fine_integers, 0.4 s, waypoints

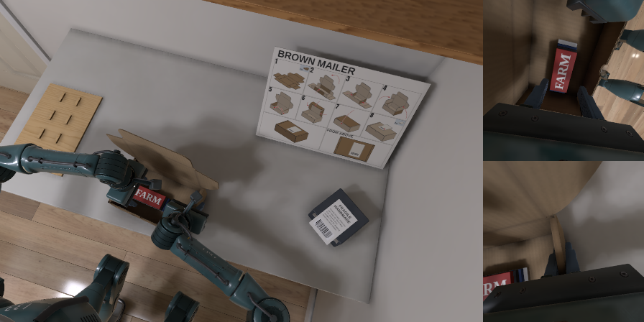R 491 -113 828, 57 0 -82, 0 -100 0, 9. L 444 47 882, 0 0 -100, -100 -1 0, 58. Base. Camera 337 -320 1792, 33 14 -93, 41 -91 0
49054,-11281,82774,-29963,-60,-9308,922,44432,4704,88188,-22321,22097,1,5784,0,0,0

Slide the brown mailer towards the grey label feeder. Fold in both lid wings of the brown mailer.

49084,-11276,82673,-29951,-59,-9317,719,44438,4738,88181,-22329,22101,14,5784,686,-3067,285
